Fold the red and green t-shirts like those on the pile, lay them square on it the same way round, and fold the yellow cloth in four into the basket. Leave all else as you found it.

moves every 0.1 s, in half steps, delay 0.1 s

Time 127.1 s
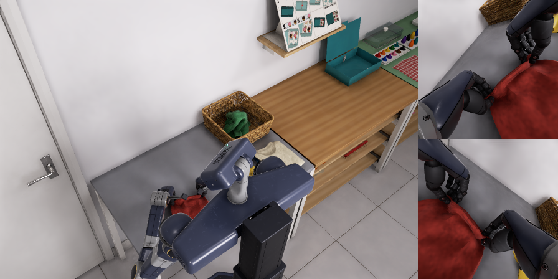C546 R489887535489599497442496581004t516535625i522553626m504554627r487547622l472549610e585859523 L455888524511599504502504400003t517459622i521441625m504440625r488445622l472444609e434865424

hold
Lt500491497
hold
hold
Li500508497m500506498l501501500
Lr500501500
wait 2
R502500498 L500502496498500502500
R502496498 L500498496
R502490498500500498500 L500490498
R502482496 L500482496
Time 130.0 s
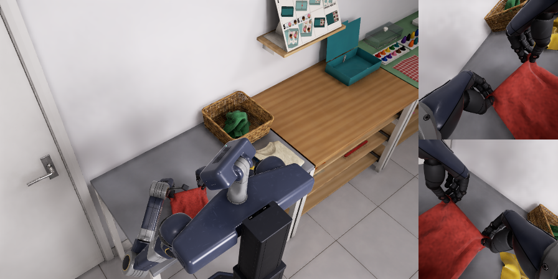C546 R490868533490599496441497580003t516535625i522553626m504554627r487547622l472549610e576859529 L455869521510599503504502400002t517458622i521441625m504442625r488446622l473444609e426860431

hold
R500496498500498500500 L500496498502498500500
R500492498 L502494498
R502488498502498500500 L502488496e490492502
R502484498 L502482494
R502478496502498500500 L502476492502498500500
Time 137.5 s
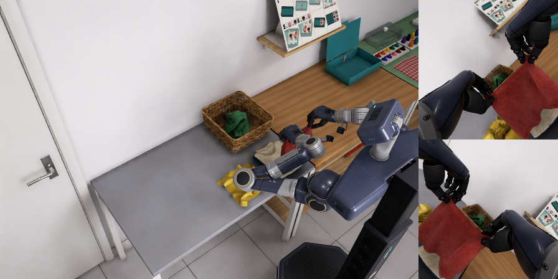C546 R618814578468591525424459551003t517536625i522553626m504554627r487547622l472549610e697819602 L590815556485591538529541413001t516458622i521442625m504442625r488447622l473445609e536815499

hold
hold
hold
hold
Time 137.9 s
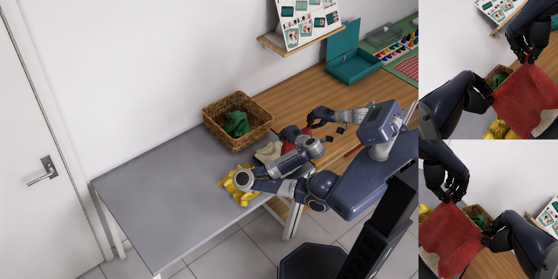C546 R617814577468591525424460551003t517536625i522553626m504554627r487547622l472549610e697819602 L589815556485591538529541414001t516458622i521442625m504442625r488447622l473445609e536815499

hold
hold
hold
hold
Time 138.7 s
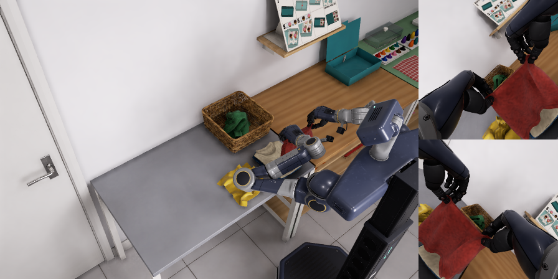C546 R617814577468591525424460551003t517536625i522553626m504554627r487547622l472549610e697819602 L589815556485591538529541414001t516458622i521442625m504442625r488447622l473445609e536815499

hold
hold
hold
hold
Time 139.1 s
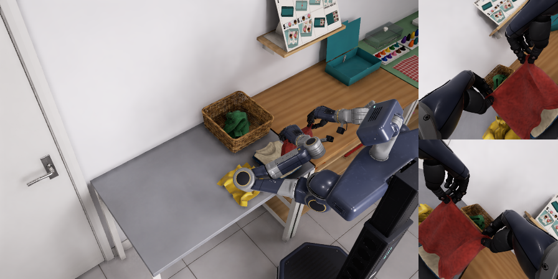C546 R617814577468591525424460551003t517536625i522553626m504554627r487547622l472549610e697819602 L589815556485591538529541414001t516458622i521442625m504442625r488447622l473445609e536815499

R500498500 L500498500e496496494
R498498502 L498498502e492488488
R496500508 L496500508e493486486
R494500512 L492500512e489488480
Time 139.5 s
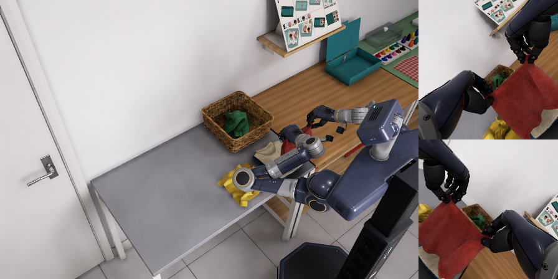C546 R617814578468591525424460551003t517536625i522553626m504554627r487547622l472549610e697819602 L588815557485591538529541413001t516458622i521442625m504442625r488447622l473445609e535813497

R489500518 L487498518e489482476
R487498522498500500500 L485498521e489474474
R485498525 L483498523498500498500e493484480
R483498527 L483500525
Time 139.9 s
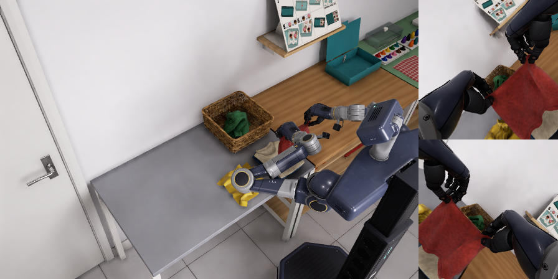C546 R614814583468592524424460551003t517536625i522553626m504554627r487547622l472549610e698821601 L585815562485592537530540413001t516458622i521442625m504442625r488447622l473445609e533808493

R483500529500500500500 L483500527
R483500529 L483498527500500500500
R483500527498500500500 L481498527
R483500527 L481500527500500498500
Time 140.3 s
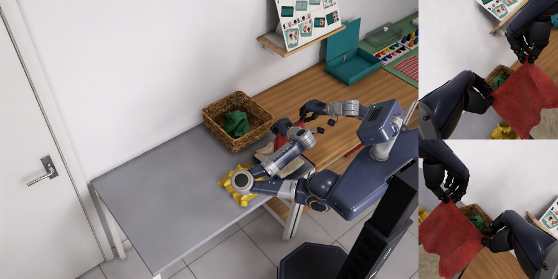C546 R609814590469592523424461552003t517536625i522553626m504554627r487547622l472549610e699823601 L581815568486592536530539413001t516458622i521442625m504442625r488447622l473445609e533810492

R483500527 L481500527498500498500
R483500527500500498500 L481498527
R483500527498500498500 L481498527
R481500527e498496502 L481500525500500500500e504514504
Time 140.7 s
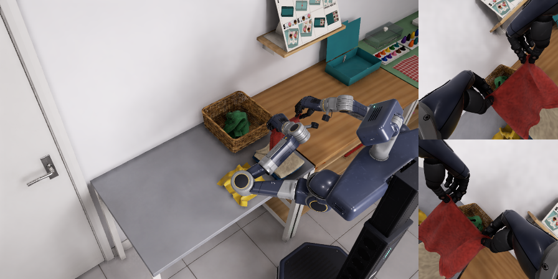C546 R605815597470593522423463552003t517536625i522553626m504554627r487547622l472549610e697823601 L576815575487593535530537412001t516458622i521442625m504442625r488447622l473445609e533812492

R481500527 L481500525498500498500
R483500527500500500500 L481500527
R483502527498500500500 L481500527
R481502525498500500500 L481500525500500500500
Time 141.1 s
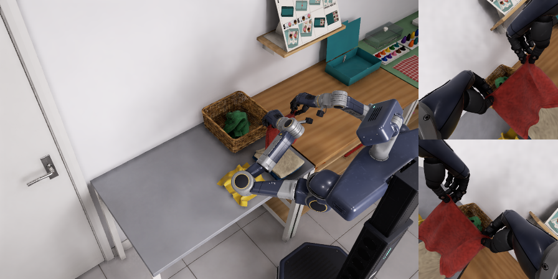C546 R601815603470593520423464553003t517536625i522553626m504554627r487547622l472549610e696823601 L572816581488593534530536412001t516458622i521442625m504442625r488447622l473445609e534813494

R481502525498502498500 L479500525498500498500
R481500527 L479500525
R481502527498500498500 L479502525498500498500
R481502525 L479504525e504496508
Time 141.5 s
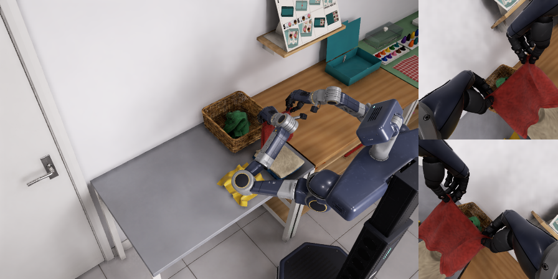C546 R596816609472594519423466554003t517536625i522553626m504554627r487547622l472549610e693822601 L567816587489594532531534411001t516458622i521442625m504442625r488447622l473445609e535814495

R481502525498500500500 L479504525498500498500e502494506
R481504525498500498500 L481502525498500498500
R479504525498500498500 L481504525498500498500
R479506525e488492502 L479506525
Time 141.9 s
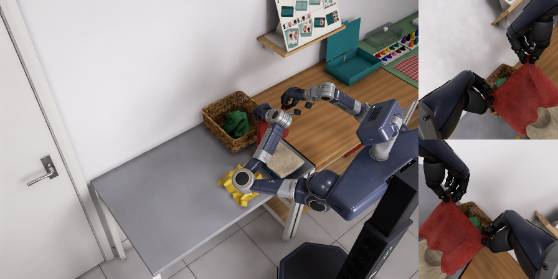C546 R591817615473595517422468554003t517536625i522553626m504554627r487547622l472549610e690821602 L563818593491595530531531410001t516458622i521442625m504442625r488447622l473445609e535813497

R481508525498500500500 L479508525498500498500
R481508525498500498500 L481508523
R481510523 L481510523
R483512523500500500500 L481514523500500500500
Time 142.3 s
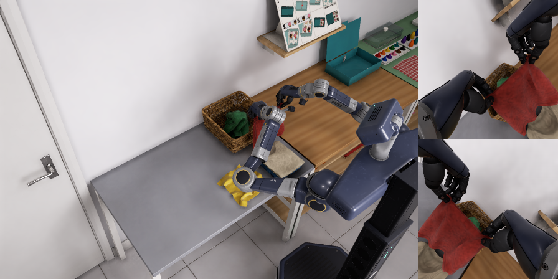C546 R587819621474595516422470555003t517536625i522553626m504554627r487547622l472549610e687820602 L558820599492595529531530410001t516458622i521442625m504442625r488447622l473445609e536814499

R485520519 L483520519
R487524518 L487524516
R491528514 L490526512
R494528510 L492528510
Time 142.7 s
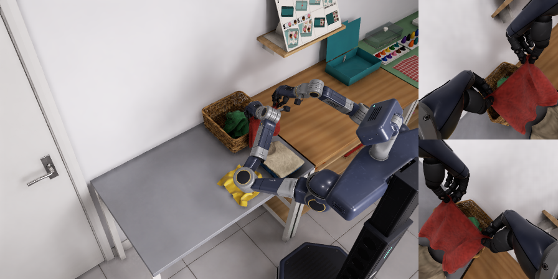C546 R584825625474595515422470555003t517536625i522553626m504554627r487547622l472549610e686823601 L555825604492595529531530410001t516458622i521442625m504442625r488447622l473445609e537817499

R496530506 L494532506e502512498
R498532502 L498532502
R502534500502500502500e510518494 L500532498
R504534494504500502500 L504532494504500502500
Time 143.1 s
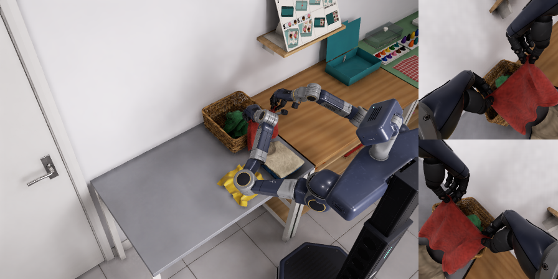C546 R583832627474595516422470555003t517536625i522553626m504554627r487547622l472549610e687827600 L554833605492595529531530410001t516458622i521442625m504442625r488447622l473445609e537820498

R508532490506500504500 L506532490506500504500
R511530486506500504500 L509532486506500504500
R513528482506500504500 L513528480506500506500
R517524479508500506500 L515524477508498506500
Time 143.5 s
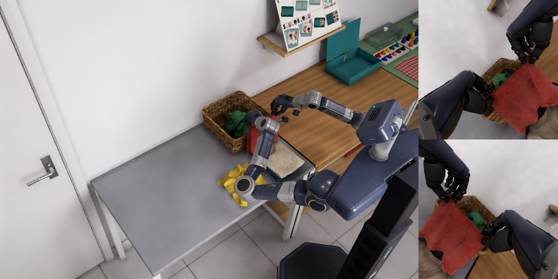C546 R585839624471594520423465553003t517536625i522553626m504554627r487547622l472549610e691834597 L556840602489594533530535411001t516458622i521442625m504442625r488447622l473445609e538827494

R519516475508500506500 L519516475508500506500e503524478
R521508471506500504500 L523510471508500504500e501518478
R523506471506500504500 L523506469506500504500
R523508469506500504500 L521506469506500504500
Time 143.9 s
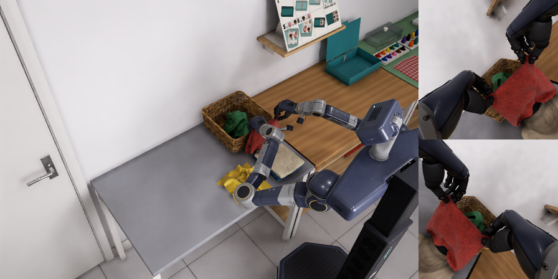C546 R589842618467591525425458551003t517536625i522553626m504554627r487547622l472549610e696841593 L561842596485591539529542414001t516458622i521442625m504442625r488447622l473445609e538832489

R523506471506500504500 L523506471506500504500
R523506471506500504500 L521506471506500504500
R521506473506500504500e521518483 L521506473504500504500
R519504475506500502500e519514485 L519506473504500504500
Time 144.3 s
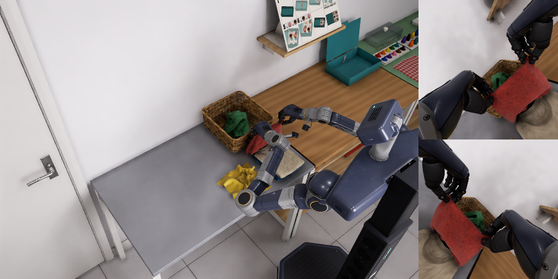C546 R593843613464589529426454550003t517536625i522553626m504554627r487547622l472549610e701846588 L565844591482589542528546415001t516458622i521442625m504442625r488447622l473445609e540837485

R517502479504500502500 L515504479
R513502482 L513502482502500502500
R508502488 L508500488502500502500
R506500492502500500500 L504500492
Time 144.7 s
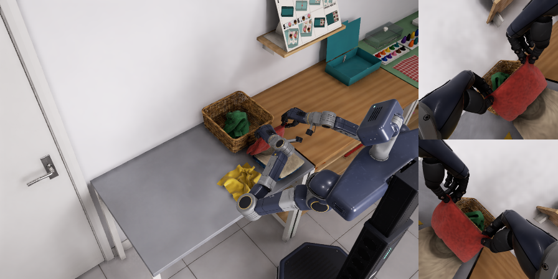C546 R596844609463588530427452549003t517536625i522553626m504554627r487547622l472549610e703849585 L567844588481588544527548416001t516458622i521442625m504442625r488447622l473445609e541840482

hold
hold
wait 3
R502500496 L502500496
R504500494 L504500494
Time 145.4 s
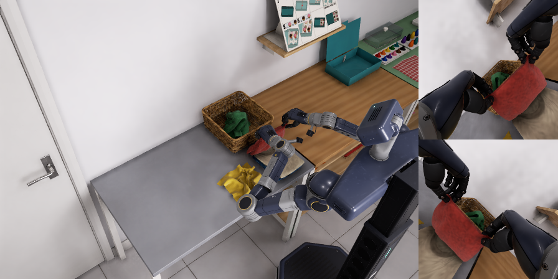C546 R596844609463588531427452548002t517536625i522553626m504554627r487547622l472549610e704850584 L567845587481588544527548416001t516458622i521442625m504442625r488447622l473445609e541840482

R506502490502500502500 L506502490502500502500
R508504488 L509502486504500502500
R513506484504500502500 L513506482504500502500e502508488
R515508481504498502500 L515508479504500502500
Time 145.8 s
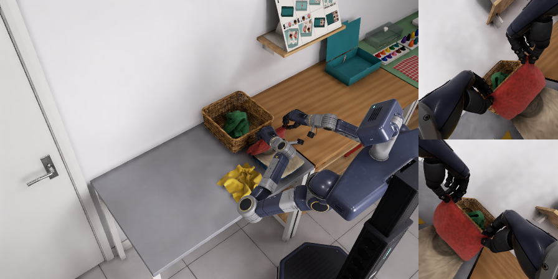C546 R597845607462587532427451548002t517536625i522553626m504554627r487547622l472549610e705852582 L569845585480587545526550417001t516458622i521442625m504442625r488447622l473445609e542842480

R517508479504498504500 L515508477504500502500
R517510477504500504500 L517510477504500504500
R517512477504500502500 L517512475504500504500
R517514477504500502500 L517514475504500504500
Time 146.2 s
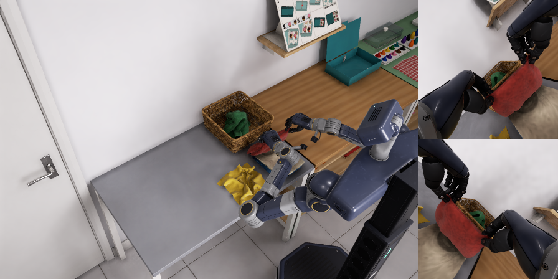C546 R601848602459585534428447546002t517536625i522553626m504554627r487547622l472549610e709857575 L572848580477585548525553419001t516458622i521442625m504442625r488447622l473445609e544846476

R519514477506500504500e522520461 L517514477504500504500
R519514477506500504500e524518459 L517514477506500502500
R517514477504500502500 L517514477506500502500
R517516477504500502500 L517514479504500504500
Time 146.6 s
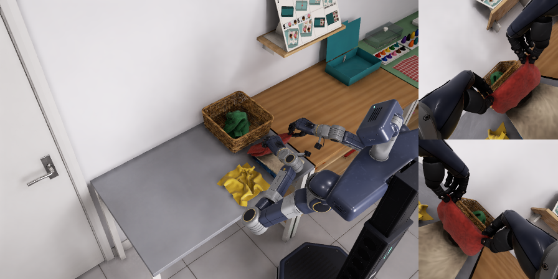C546 R604850598457582537430444544002t517536625i522553626m504554627r487547622l472549610e714862565 L575851576476582551523556421001t516458622i521442625m504442625r488447622l473445609e548851470

R517516479504500504500 L515516479504500504500e511510480
R517518481504500504500 L515518479504500502500e509508476
R517518479504500502500 L515518479504500502500
R517518479504500502500 L517518479504500504500
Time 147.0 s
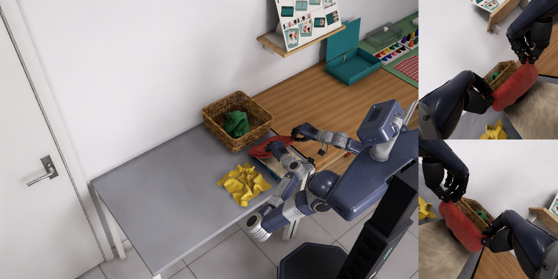C546 R607854594455580540431441542002t517536625i522553626m504554627r487547622l472549610e719865555 L579855572474580554522559423001t516458622i521442625m504442625r488447622l473445609e550853465

R515520481504500504500 L515520481504500504500
R515520483504500504500 L515520481504500504500
R515520483504500502500e535484487 L513522480504500502500
R515522481506500502500e534480497 L513522482504500502500
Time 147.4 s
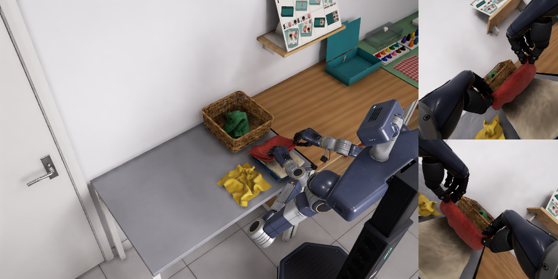C546 R611859589453577543433437540002t517536625i522553626m504554627r487547622l472549610e726863550 L582860567471577557520563425001t516458622i521442625m504442625r488447622l473445609e553855459

R513524482e534480499 L513524482504500502500
R513524484504500502500e528480499 L513524482504500504500
R513524484504500502500e526482499 L511524484
R513526486502500502500e524484499 L511524486502500502500
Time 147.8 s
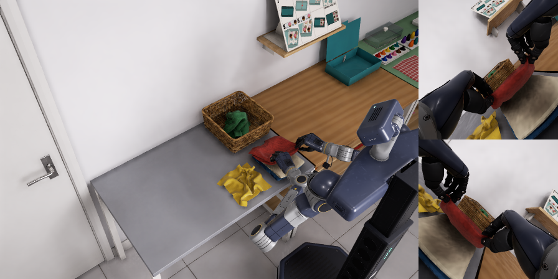C546 R613864586452575545434435538002t517536625i522553626m504554628r487547622l472549610e732859549 L584864564470575559519565426001t516458622i521442625m504442625r488447622l473445609e553855455

R511526486502500502500e520486501 L509526486504500502500
R509526486502498502500e516486503 L509526486
R508526490502500502500e512490500 L506524488502500502500
R508524492502500502500e510492498 L506522490
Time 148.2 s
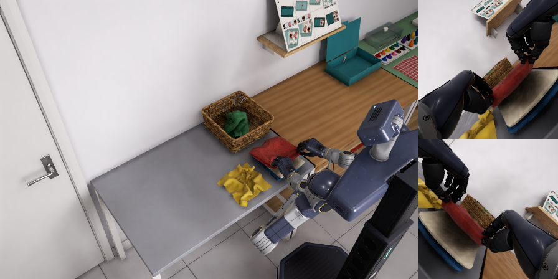C546 R615869584451574546435433537002t517536625i522553626m504554628r487547622l472549610e736856549 L586870562469573560518567428001t516458622i521442625m504442625r488447622l473445609e553854453

R506518492e506494500 L504520492
R504514492502500500500e504494504 L504514494
R504510496e502494510 L504510496502500500500
R502506498e502494512 L502506496
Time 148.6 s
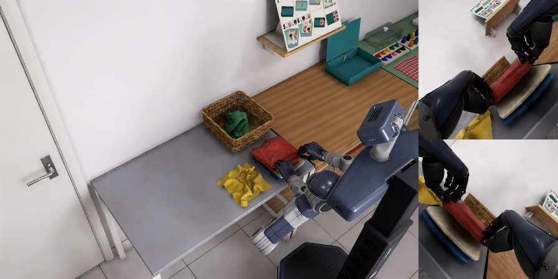C546 R616873583450573547436432536002t517536625i522553626m504554628r487547622l472549610e737855550 L587874561468573561518567428001t516458622i521442625m504442625r488447622l473445609e554854453

Re500496508
hold
R502500498
hold
hold
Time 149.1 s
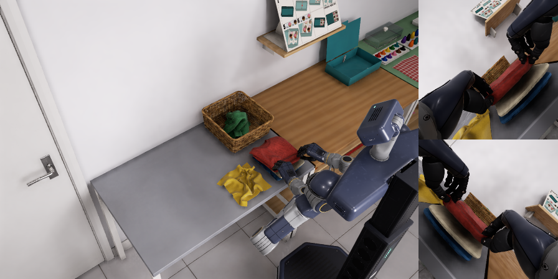C546 R616874583450573547436432536002t517536625i522553626m504554628r487547622l472549610e737854551 L587874561468572561517568429001t516458622i521442625m504442625r488447622l473445609e554854453

Re500498508
R502500496e501494516 L502500496
R504500494e501490518 L504500494498498500500
R506502492498500498500e501490518 L504502494
R506502492e501490516 L506502492498500498500
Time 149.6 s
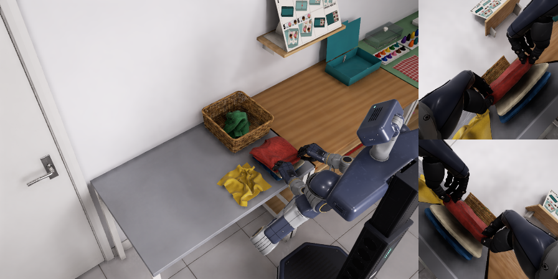C546 R616874582450573547436433536002t517536625i522553626m504554628r487547622l472549610e738852554 L587875560468573560518567428001t516458622i521442625m504442625r488447622l473445609e554855453

R506502492498500498500e501490516 L506504490496500498500
R508504490496500498500e501488522 L506504490496500498500
R508504490e499484530 L506504492
R506502492498500498500e497482532 L504502492498500498500
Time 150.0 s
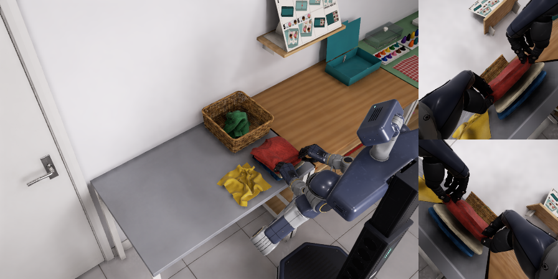C546 R618875580451575545435435538002t517536625i522553626m504554627r487547622l472549610e738850559 L589876559469575559519565427001t516458622i521442625m504442625r488447622l473445609e554855453

R504502494e495484530 L504502492
R504500494e495488524 L504502494498500500500
R504500496e497492516 L502500496498500500500
R502500496e498496508
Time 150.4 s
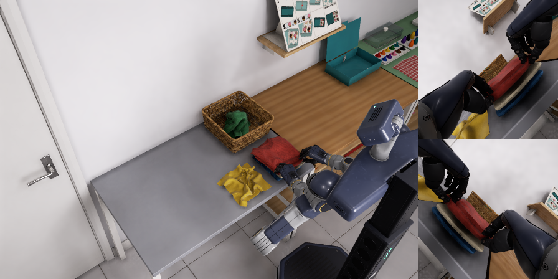C546 R618876579452575545434435538002t517536625i522553626m504554627r487547622l472549610e737847564 L590876558470576558519564426001t516458622i521442625m504442625r488447622l473445609e554855452

hold
hold
hold
R502500498498500498500t500518494i498490496m500493496r500502500l499502500 Lt500493498i500507498m500503499r500499500l499499500
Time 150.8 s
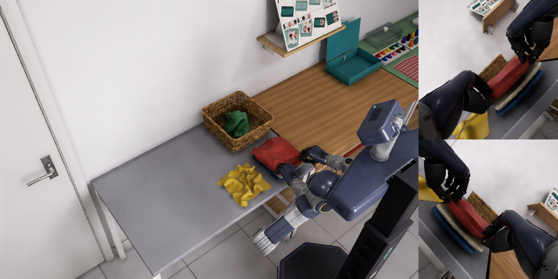C546 R618876579452576545434436539002t517536625i522553626m504554627r487547622l472549610e737847564 L590876558470576557520564426001t516458622i521442625m504442625r488447622l473445609e554855452

Rt499506497i499503500m500503498r500507500l498510501 L502498496t499503500i500499499m500497499r500491501l499492501
R502498498498500498500t498491499i499513500m500513499r499517500l499521501 L502498494498500498500t499515502i500490500m500489500r500486500l499487501
R504496496496502498500t499487499i499514499m500518500r500519501l501521500 L502496494t499519502i500487500m500487500r500484500l500485500
R504494494496502498500t499485500i499517498m500513499r501512500 L502494496496500496500t499516502l501490499
